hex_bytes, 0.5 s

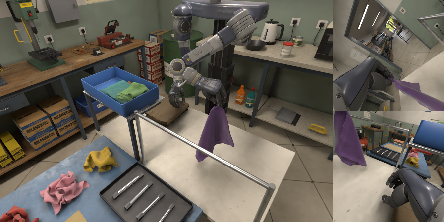R 62 668 986, 29 89 -35, -57 -13 -81, 29, tips 15 25 124, 21 69 125, 3 69 125, -12 69 121, -28 71 109. L 204 482 704, 48 88 -2, -72 41 57, 0, tips 9 -39 125, 22 -50 126, 1 -53 127, -12 -47 121, -27 -49 109. Base. Camera 845, -3 58 81, 100 5 0

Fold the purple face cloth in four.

800800800800800800B20800800800800800800800800800800800800800800800800800800800800800FFF800800800800800800800800800800800800800800800800800800
